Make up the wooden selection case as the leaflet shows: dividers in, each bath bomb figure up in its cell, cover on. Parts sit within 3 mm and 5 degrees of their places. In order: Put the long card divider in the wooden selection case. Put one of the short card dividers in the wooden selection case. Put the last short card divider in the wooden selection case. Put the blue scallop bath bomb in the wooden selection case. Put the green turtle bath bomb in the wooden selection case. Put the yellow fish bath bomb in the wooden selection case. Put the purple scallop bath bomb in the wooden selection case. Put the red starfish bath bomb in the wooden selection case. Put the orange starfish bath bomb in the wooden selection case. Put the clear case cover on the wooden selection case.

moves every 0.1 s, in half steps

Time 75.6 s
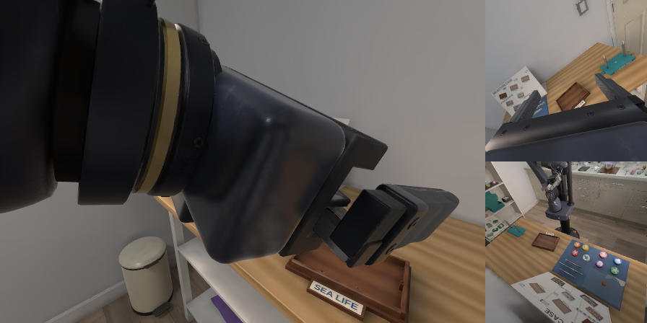C520 R519511288579531552546525415110e535465208

hold
B500503499
B499511496
B499522493
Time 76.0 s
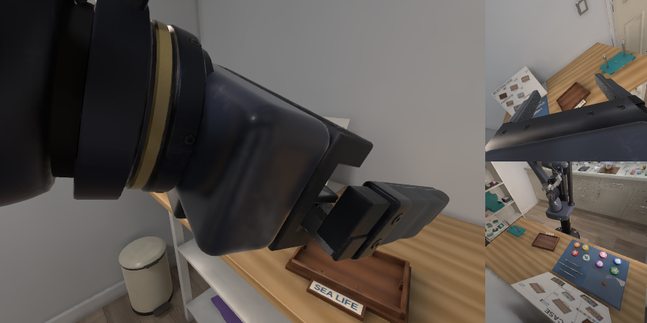C520 R517511290580531552545526415110e533465208

B499533489
B498542486
B498550483
B498557480
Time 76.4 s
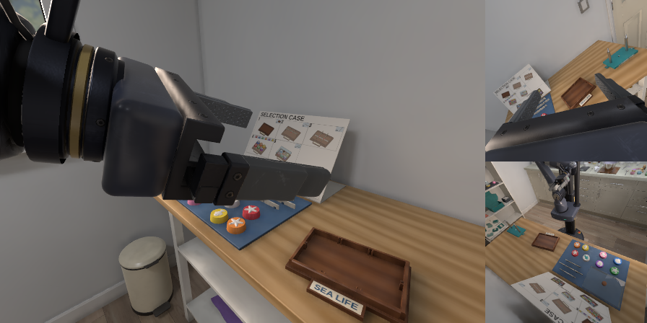C520 R504511300582531548541525413110e519465217

B498562479
B497565478
B498567477
B498566477
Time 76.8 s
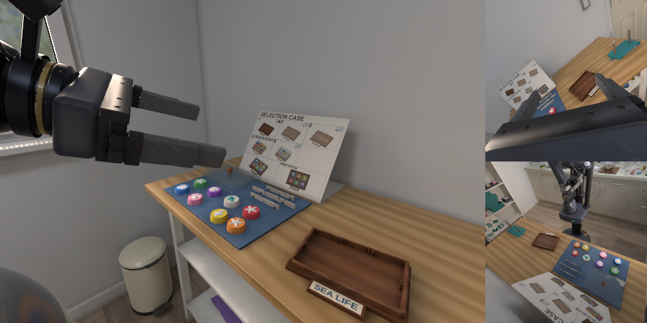C520 R486511316585531542535525410110e495465231

B498564478
B498560480
B498552482
R504500498 B498545484
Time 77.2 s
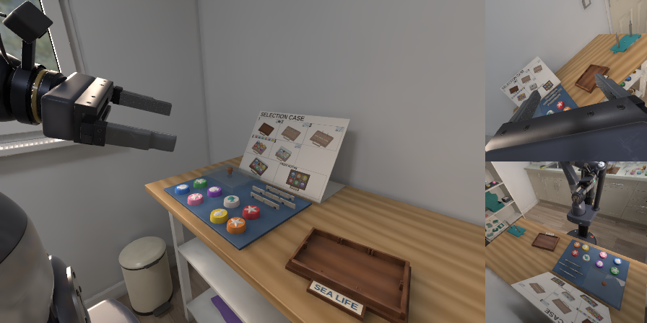C520 R472511331588531537530525408110e475465247

B498537487
B499527491
B499516495
hold
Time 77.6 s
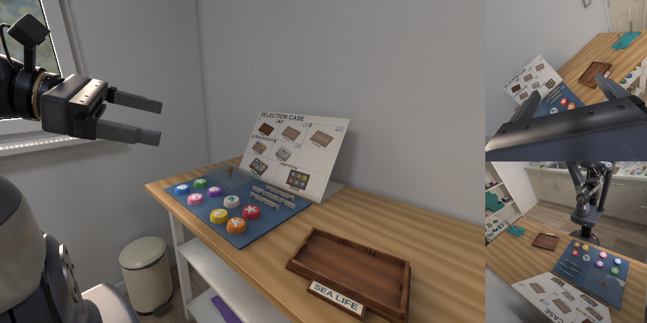C520 R466512337588531535528525407110e466465254

hold
hold
hold
hold
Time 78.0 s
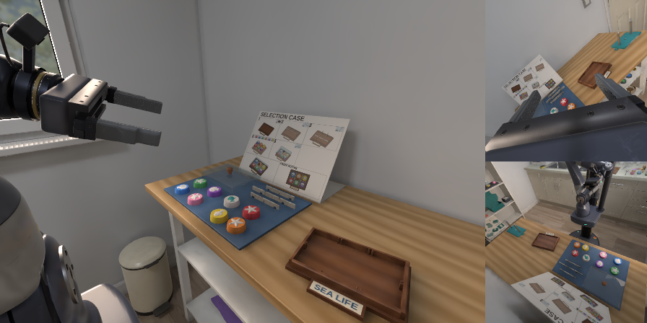C520 R466511337588531535528525407110e465465254

hold
R502504500504504504460
R502510500507512512460
R502518502513522521460
R500526504520532529460
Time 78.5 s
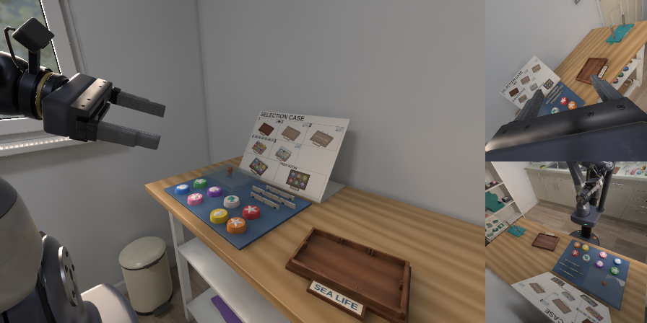C520 R466514337588537529517533407090e461464255

R500532506526540534460
R497534510530546536460
R497536512532550536460
R497534514532552534467
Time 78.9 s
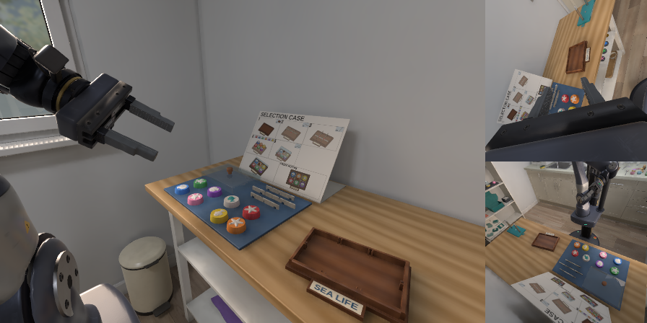C520 R466521339583555510475551418054e451460261

R499534516532554532500
R499534518532554530500
R499532520533554526500
R501530522531556524500
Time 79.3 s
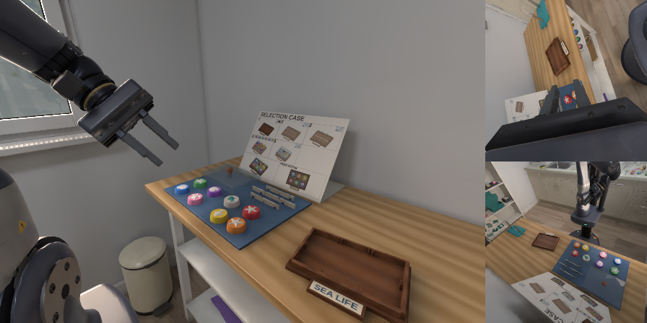C520 R466529343569572494435558451030e443457269

R502528526531558524500
R504528528531560522500
R506526530529560520500
R508526537529560520500
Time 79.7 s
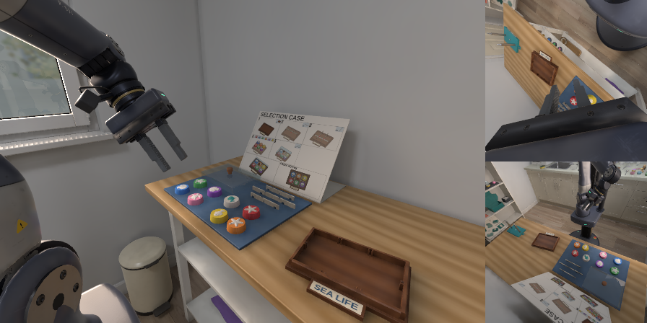C520 R466535349550585484414551499030e439456279

R512524543529562518500
R513522549527562518500
R517522555525562515500
R521524561525562515500
